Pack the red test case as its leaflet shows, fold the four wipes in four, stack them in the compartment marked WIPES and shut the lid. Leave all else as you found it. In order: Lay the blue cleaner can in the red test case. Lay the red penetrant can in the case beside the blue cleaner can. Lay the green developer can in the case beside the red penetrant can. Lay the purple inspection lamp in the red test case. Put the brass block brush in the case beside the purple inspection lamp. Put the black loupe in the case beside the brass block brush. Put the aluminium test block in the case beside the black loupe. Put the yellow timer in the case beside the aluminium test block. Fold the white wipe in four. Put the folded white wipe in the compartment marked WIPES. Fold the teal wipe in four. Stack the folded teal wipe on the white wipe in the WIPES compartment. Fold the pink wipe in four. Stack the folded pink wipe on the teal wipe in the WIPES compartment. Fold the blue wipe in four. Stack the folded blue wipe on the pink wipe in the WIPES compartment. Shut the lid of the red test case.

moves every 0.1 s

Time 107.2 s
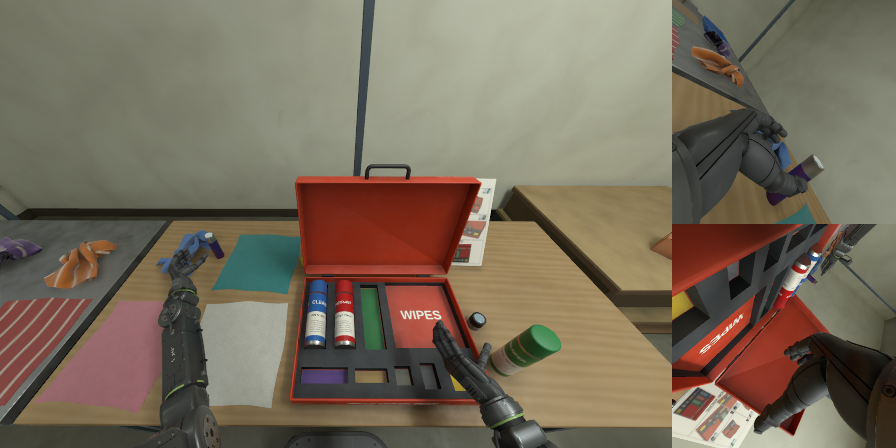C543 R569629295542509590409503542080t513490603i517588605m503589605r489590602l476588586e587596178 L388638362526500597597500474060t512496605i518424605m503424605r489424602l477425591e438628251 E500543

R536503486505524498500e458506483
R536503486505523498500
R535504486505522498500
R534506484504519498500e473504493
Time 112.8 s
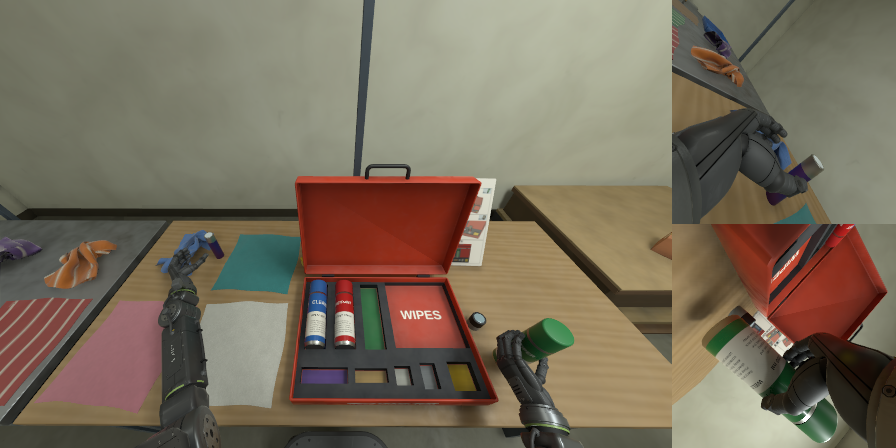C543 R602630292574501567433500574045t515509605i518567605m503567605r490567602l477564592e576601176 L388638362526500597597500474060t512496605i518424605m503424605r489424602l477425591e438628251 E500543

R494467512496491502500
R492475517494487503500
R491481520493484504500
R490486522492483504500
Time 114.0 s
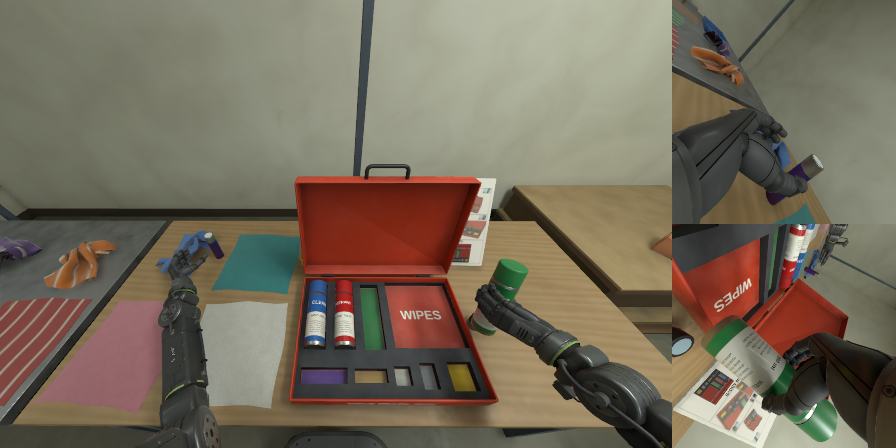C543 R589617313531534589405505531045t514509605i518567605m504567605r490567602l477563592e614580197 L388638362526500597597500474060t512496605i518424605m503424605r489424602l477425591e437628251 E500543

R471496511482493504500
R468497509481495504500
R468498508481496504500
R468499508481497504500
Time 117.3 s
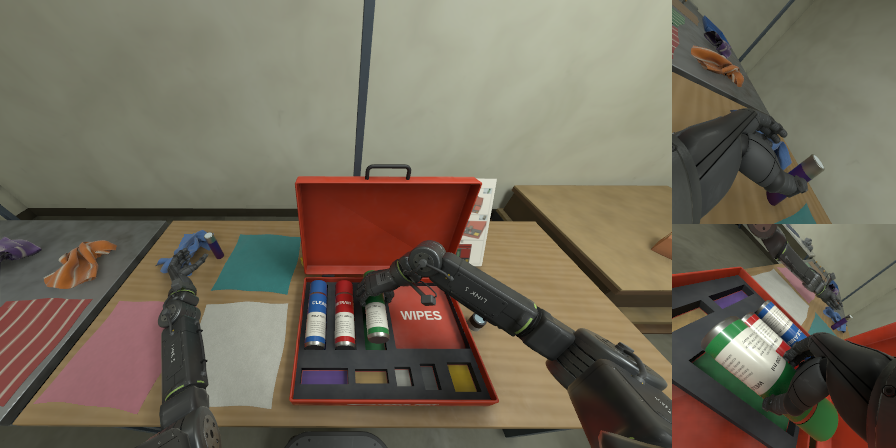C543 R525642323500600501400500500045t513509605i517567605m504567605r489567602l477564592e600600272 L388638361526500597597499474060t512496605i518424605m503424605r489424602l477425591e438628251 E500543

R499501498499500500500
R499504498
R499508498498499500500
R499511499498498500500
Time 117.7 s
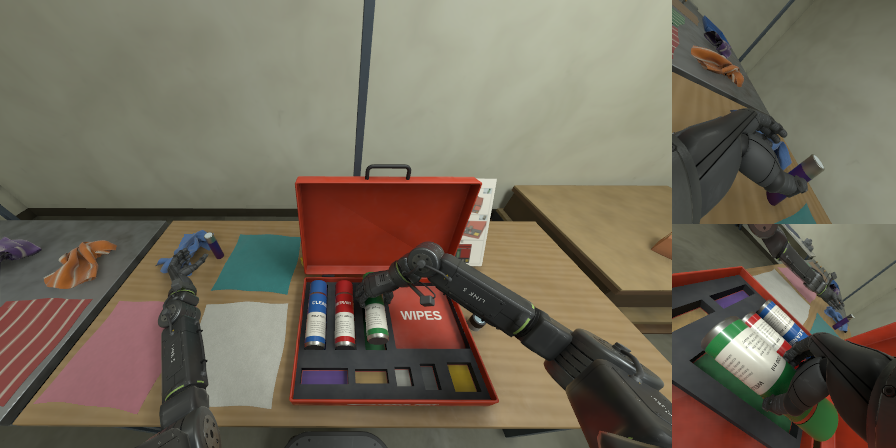C543 R525643323500600500400500499045t513509605i517567605m504567605r489567602l477564592e599600272 L388638361526500597597499474060t512496605i518424605m503424605r489424602l477425591e438628251 E500543

R499513499
R499514499
R499513499
R499513499
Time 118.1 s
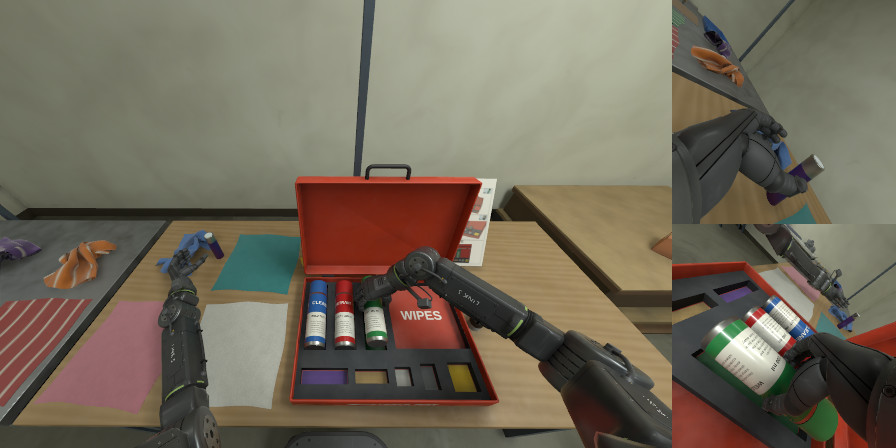C543 R525648323500600498400500498045t513509605i517567605m504567605r489567602l477564592e598602272 L388638361526500597597499474060t512496605i518424605m503424605r489424602l477425591e438628251 E500543

R500512499500499500500
R500511499
R501510500
R501508501
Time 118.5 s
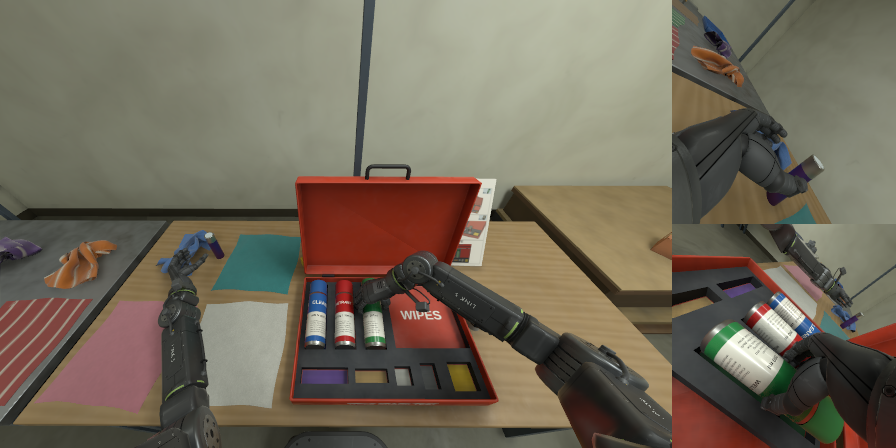C543 R524651323500600498400500497045t514509605i517567605m504567605r490566602l477564592e597603272 L388638362526500597597500474060t512496605i518424605m503424605r489424602l477425591e438628251 E500543

R501506501
hold
hold
Rt499538489
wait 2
R500500500t498520497i500489499m500494499r500498500l500499500
Rt501500500i500499500m500499500r500499500l500501500
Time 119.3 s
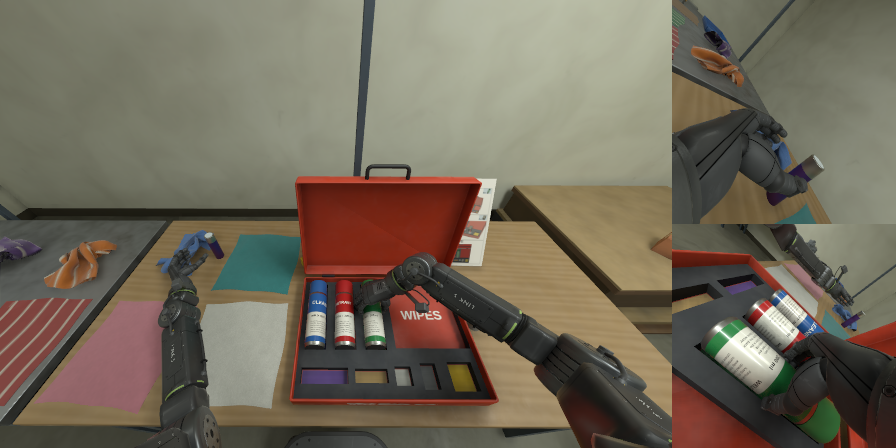C543 R525653323500600498400500497046t514509605i517567605m504567605r489567602l477564592e596603272 L388638361526500597597499474060t512496605i518424605m503424605r489424602l477425591e438628251 E500543

Rt500499500i500501500m500501500r500501500
Rt500499500i500502500m500502500r500502500l500502500
Rt499500500i500503500m500503500r500503500l500503500
Rt500499500i500503500m500503500r500503500l500503500
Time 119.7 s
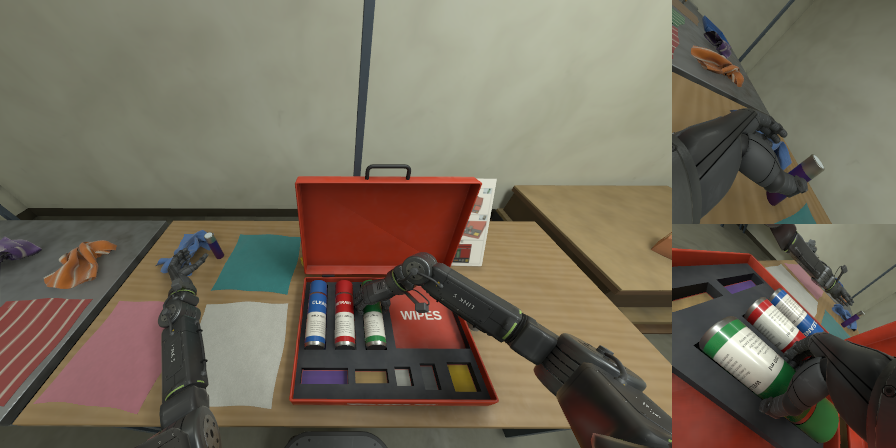C543 R525653323500600498400500497051t515505605i518570605m504569605r489569602l477567592e596603272 L388638361526500597597499474060t512496605i518424605m503424605r489424602l477425591e438628251 E500543

Rt499495499i500505500m500507500r500505500l500507500
Rt499498500i500503500m500508500l500507500
Rt498501500i500501500m499507500r500502500
Rl500502500
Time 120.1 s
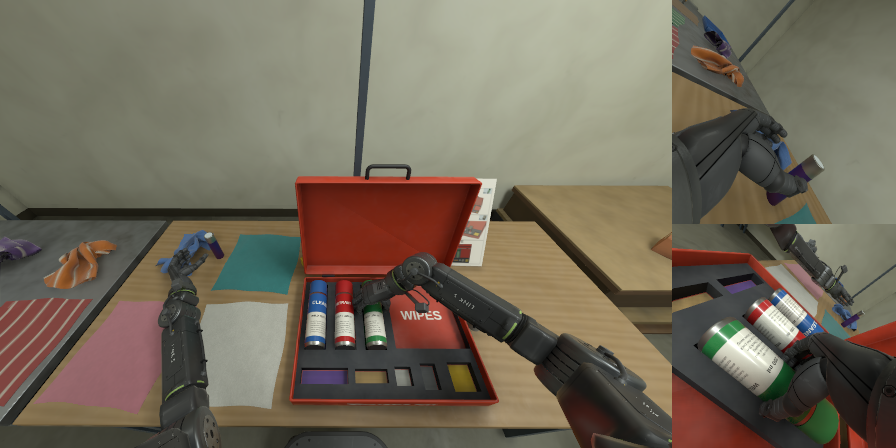C543 R525653323500600498400500497059t513504605i518573605m503577605r489573602l477574592e596603272 L388638361526500597597499474060t512496605i518424605m503424605r489424602l477425591e438628251 E500543

Rt499503500
Rm500499500
Rm500498500
hold
R500499499m500498500 L500499500t500499500i500502500m500502500r500501500l500499500
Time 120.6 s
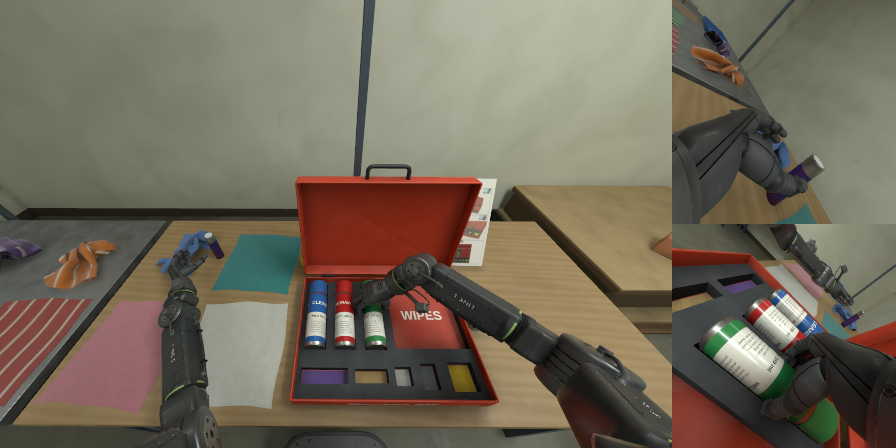C543 R525653323500600498400500497056t513505605i518573605m503576605r489573602l477574592e596603272 L388638361526500597597499474060t512496605i518424605m503424605r489424602l477425591e438628251 E500543

R500494499 L501500502t501492500i499504500
R500488499 L502501505t500499500i500502500
R500480499m500498500 L503502508t500491500i500505500m500503500e502497511
R501474499500501500500t500498500i500503500m500501500r500503500l500504499 L503503512t500503500i500499500m500501500l500501500e502496515
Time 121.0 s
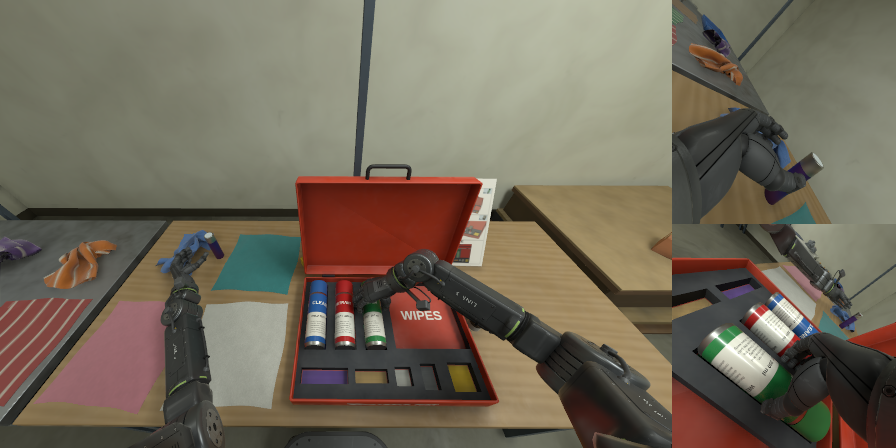C543 R524649323500600498400500497055t513506605i518573605m503574605r489573602l477574592e597603272 L388639363526500597597499474050t513490605i518429605m503427605r489425602l477424591e439628253 E500543

R503471498500502500500t500497500 L504504514e502495518
R506471498500505500500i500502500 L504505515m500499500e503494520
R513476498500508500500 L505505516500500501500l500499500e504493522
R519482498500512500500 L505504517t500498500i500503500m500502500r500503500l500502501
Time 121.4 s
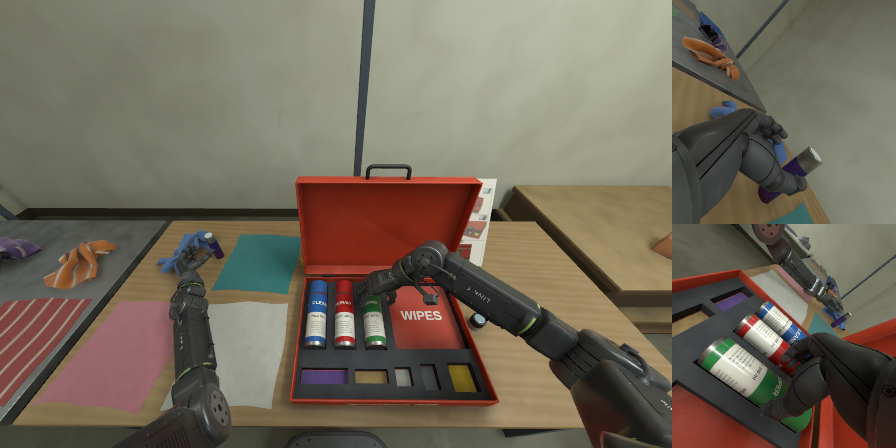C543 R526641323500600498400500502060t513503605i518575605m503576605r489576602l477578591e600599272 L390640368526500597597500474056t513495605i518427605m503427605r489425602l477425591e440626258 E500543

R525488498500516500500 L505504517t500496500i500502500m500502500r500504500
R530492498500520500500 L505504517t501483499i500508500m500505500
R533495497500521500500 L505503516t500498500i500501500m500501500l500501500
R534495497500522500500 L505502515t500503500
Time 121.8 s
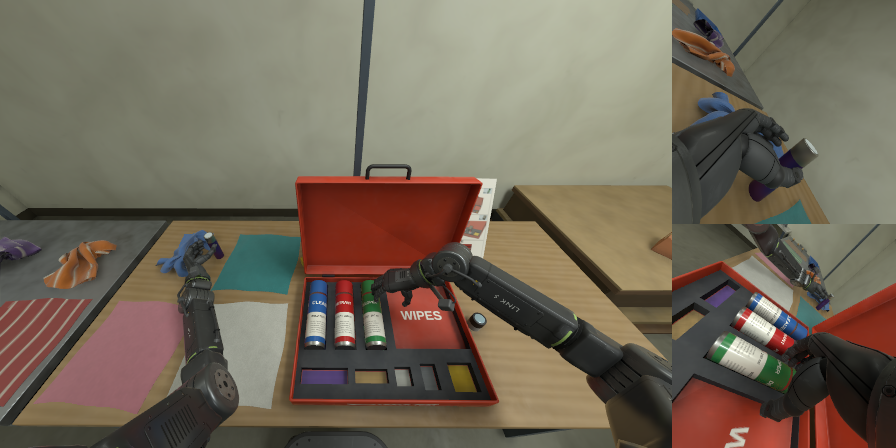C543 R537638322499600498403500525060t513503605i518575605m503576605r489576602l477578591e608595265 L391642374526500597597500474043t513486605i518431605m503430605r489429602l477427592e441623266 E500543

R534495498500522500500 L504502513
R534496498500522499500 L504501510
R534496498500522499500 L502501506
R534496497500522499500
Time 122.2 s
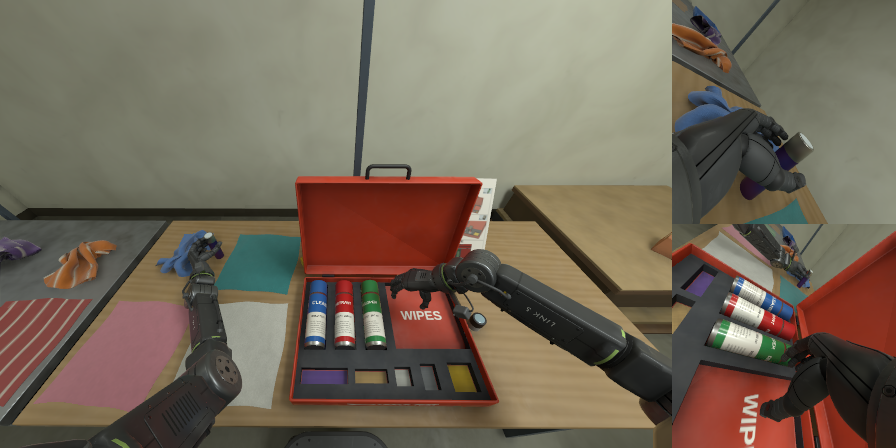C543 R548636322499600498413500548060t513503605i518575605m503576605r489576602l477578591e615590257 L392642378526500597597500474049t513491605i518430605m503429605r489429602l477427592e441621270 E500543

R533495497501523500500
R532495498501522500500
R530495498501521500500e503508472
R529495499500520500500e490534465
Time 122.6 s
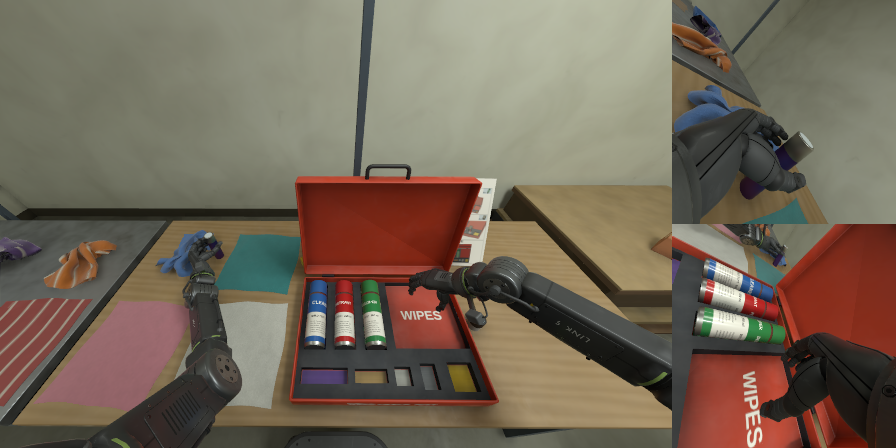C543 R557635322499600499425500566060t513503605i518575605m503576605r489576602l477578591e621584249 L392642378526500597597500474049t513492605i518430605m503429605r489429602l477427592e441621271 E500543

R531497498500521499500e477554461
R535497497500522499500e469556461
R539499495500523499500e466551464
R541502494500523499500e466543469
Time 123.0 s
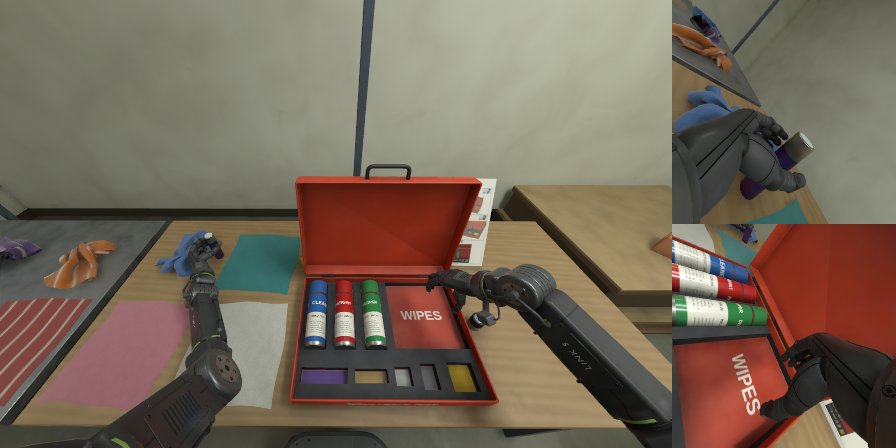C543 R569634321498600500446499584060t513503605i518575605m503576605r489576602l477578591e613601236 L392643378526500597597500474049t513492605i518430605m503429605r489429602l477427592e441621271 E500543

R545508492499523499500e472532471
R548514491499522498500e478522473
R551518490499521498500e481517474
R551521489500520499500e483513476
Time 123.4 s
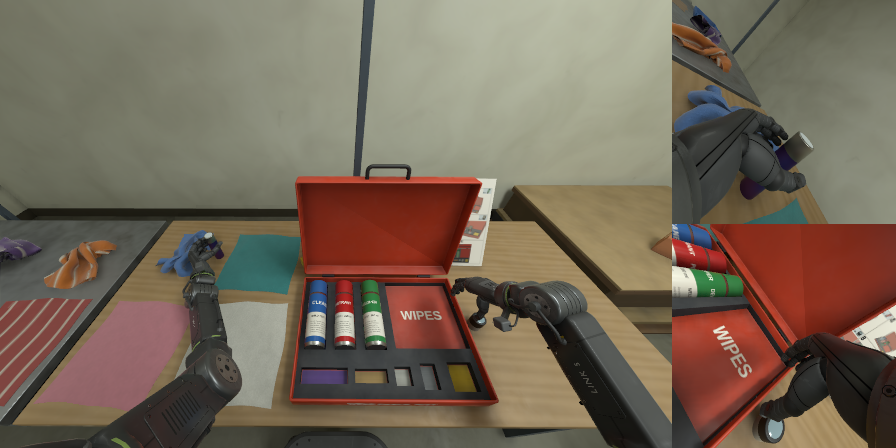C543 R585638319499600500468500595060t513503605i518575605m503576605r489576602l477578591e605610227 L392643378526500597597500474049t513492605i518430605m503429605r489429602l477427592e441621271 E500543

R545520489500517499500
R537517491500514499500
R524511494500509499500
R512506497
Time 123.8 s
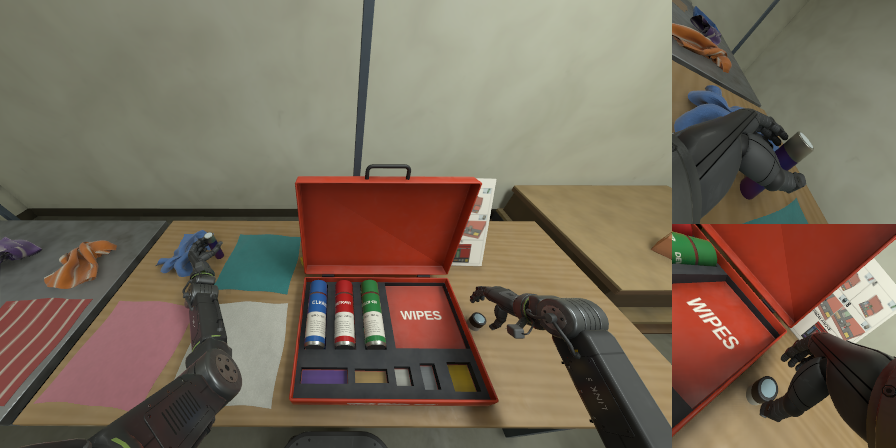C543 R597643317499600500482500598060t513503605i518575605m503576605r489576602l477578591e601612221 L392642378526500597597500474049t513492605i518430605m503429605r489429602l477427592e441621271 E500543

hold
hold
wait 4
R499499499 L499500498
hold
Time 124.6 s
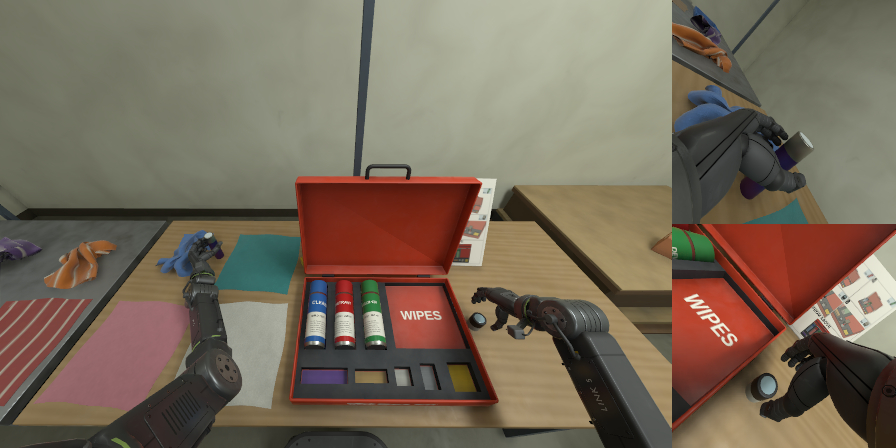C543 R597644316500600500483500599060t513503605i518575605m503576605r489576602l477578591e601612221 L392643378526500597597500474049t513492605i518430605m503429605r489429602l477427592e441621271 E500543

hold
hold
R499502499t500502500i500499500m500498500r500498500l500496501 L499499499t500499500i500502500m500502500r500502500l500501500
R499505499t500503500m500499500r500496500 Lt500496500m500501500r500503500l500503500
R499508500t501515499i500493500m500496500 L498499500501501499500t501484498i500508499m500504499
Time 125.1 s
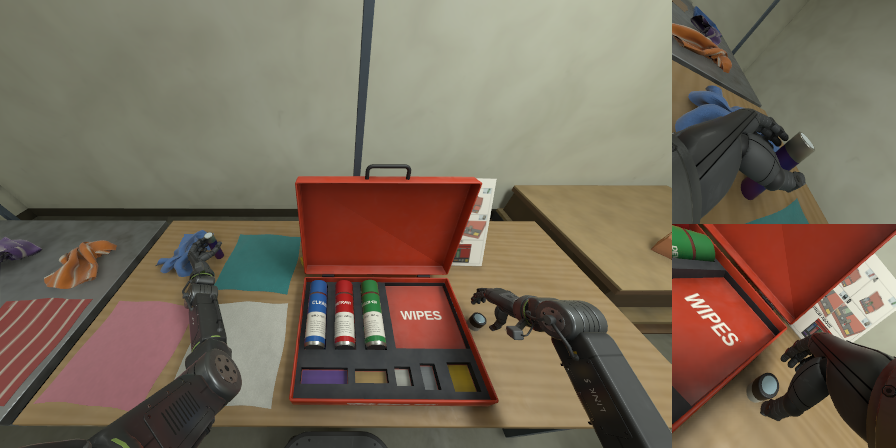C543 R597645316500600500483500599057t513505605i518574605m503575605r489573602l477574592e601612221 L392643378526500597597500474045t513489605i518432605m503431605r489431602l477429592e441621271 E500543

R500511500t500503500i500497500 Lt500498500i500501500m500501500
R500513500t500513499i500493500m500495500 Lm500501500
R500515499t499495500i500501500m500499500e490508501 L499499499500500500500t499507500
R500515499e487511502
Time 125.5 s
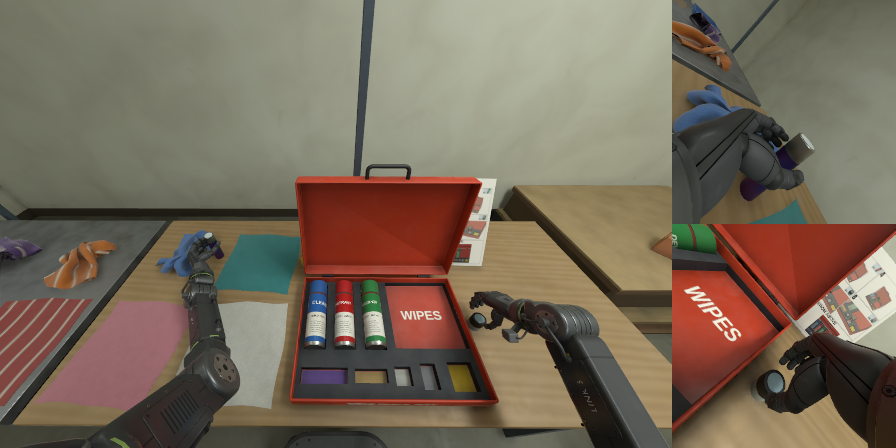C543 R597649317500600500483500599045t513512604i518570606m503571605r489572602l477574592e599614220 L392642378527500596596500473044t513488604i518432605m503432605r489432602l477430592e440620271 E500543

R499514500e485512503
R499512500
R499509500
hold
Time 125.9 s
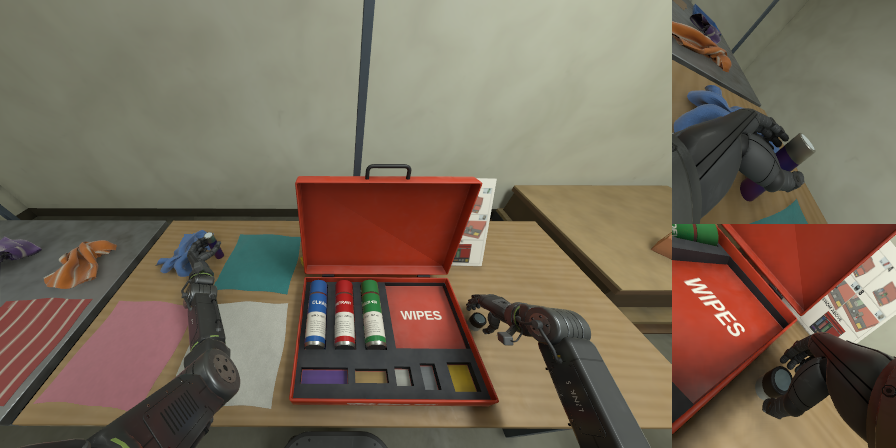C543 R597653317500600500483500599051t512507604i518572606m503571605r489572602l477574592e595617221 L392642378526500596596500474045t512489604i518432605m503432605r489432602l477430592e441620271 E500543

hold
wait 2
Rt501506500i500496500m500495500r500495500l500495500 Lt500495500i500505500m500505500r500505500l500504500
hold
Ri500495500m500495500r500495500l499496500 Lt500495500i500505500m500505500r500505500l500504500
